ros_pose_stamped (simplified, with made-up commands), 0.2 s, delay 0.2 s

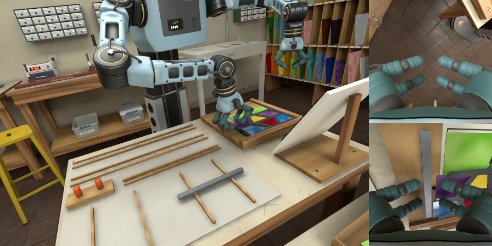R 410 -53 869, 5 20 -98, 25 95 20, 28, tips 19 -22 109, 19 22 109, -19 22 109, -19 -22 109. L 397 332 980, 0 0 -100, -86 -51 0, 20, tips 19 18 109, 19 -18 109, -19 -18 109, -19 18 109. Base. Camera 818 -554 1211, -74 52 -43, 62 77 -13
right_pose: {position: {x: 0.4099, y: -0.0532, z: 0.8686}, orientation: {x: 0.126, y: 0.987, z: 0.101, w: 0.012}}
right_gripper: {position: 0.0279}
right_thumb: {thumb_x: 0.0186, thumb_y: -0.0220, thumb_z: 0.1089}
right_index: {index_x: 0.0186, index_y: 0.0221, index_z: 0.1090}
right_middle: {middle_x: -0.0186, middle_y: 0.0219, middle_z: 0.1089}
right_ring: {ring_x: -0.0186, ring_y: -0.0219, ring_z: 0.1089}
left_pose: {position: {x: 0.3969, y: 0.3317, z: 0.9796}, orientation: {x: 0.868, y: -0.496, z: 0.001, w: 0.002}}
left_gripper: {position: 0.0198}
left_thumb: {thumb_x: 0.0185, thumb_y: 0.0181, thumb_z: 0.1088}
left_index: {index_x: 0.0186, index_y: -0.0179, index_z: 0.1090}
left_middle: {middle_x: -0.0186, middle_y: -0.0177, middle_z: 0.1088}
left_ring: {ring_x: -0.0186, ring_y: 0.0175, ring_z: 0.1087}
base: {forward: 0.0000, left: 0.0000, turn_left: 0.000}

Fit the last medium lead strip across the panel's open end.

right_pose: {position: {x: 0.4201, y: -0.0213, z: 0.8693}, orientation: {x: 0.123, y: 0.986, z: 0.113, w: 0.014}}
right_gripper: {position: 0.0286}
right_thumb: {thumb_x: 0.0186, thumb_y: -0.0229, thumb_z: 0.1087}
right_index: {index_x: 0.0186, index_y: 0.0224, index_z: 0.1087}
right_middle: {middle_x: -0.0186, middle_y: 0.0219, middle_z: 0.1088}
right_ring: {ring_x: -0.0186, ring_y: -0.0220, ring_z: 0.1088}
left_pose: {position: {x: 0.3972, y: 0.3322, z: 0.9793}, orientation: {x: 0.868, y: -0.496, z: 0.001, w: 0.002}}
left_thumb: {thumb_x: 0.0185, thumb_y: 0.0180, thumb_z: 0.1088}
left_index: {index_x: 0.0186, index_y: -0.0180, index_z: 0.1089}
left_middle: {middle_x: -0.0186, middle_y: -0.0177, middle_z: 0.1087}
left_ring: {ring_x: -0.0186, ring_y: 0.0176, ring_z: 0.1086}
